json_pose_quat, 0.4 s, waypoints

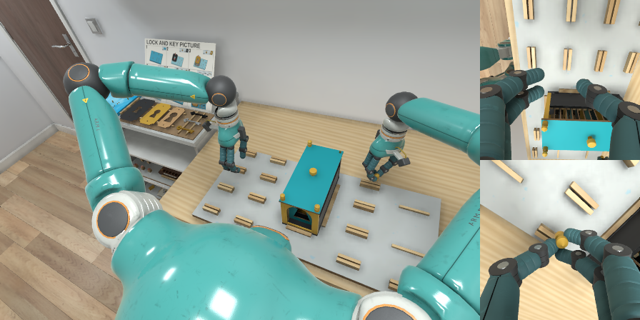R 560 -162 118, -5 6 -100, -67 74 8, 0, tips 0 -10 145, 12 12 147, -12 1 144. L 380 197 223, 0 0 -100, 100 1 0, 36, tips 0 28 145, 12 -26 146, -12 -26 147. Base. Camera -70 -161 798, 56 43 -71, 47 -87 -16
{"right": {"position": [0.560, -0.162, 0.118], "rotation": [0.014, 0.358, -0.933, -0.038], "gripper": 0.000, "thumb": [0.000, -0.010, 0.145], "index": [0.012, 0.012, 0.147], "middle": [-0.012, 0.001, 0.144]}, "left": {"position": [0.380, 0.197, 0.223], "rotation": [0.003, 0.705, 0.709, 0.000], "gripper": 0.036, "thumb": [0.000, 0.028, 0.145], "index": [0.012, -0.026, 0.146], "middle": [-0.012, -0.026, 0.147]}, "base": [0.000, 0.000, 0.000]}

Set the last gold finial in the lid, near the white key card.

{"right": {"position": [0.574, -0.096, 0.179], "rotation": [0.025, 0.568, -0.822, -0.031], "thumb": [0.000, -0.002, 0.141], "index": [0.012, 0.001, 0.143], "middle": [-0.012, 0.000, 0.144]}, "left": {"position": [0.381, 0.197, 0.224], "rotation": [0.004, 0.705, 0.710, 0.000]}}
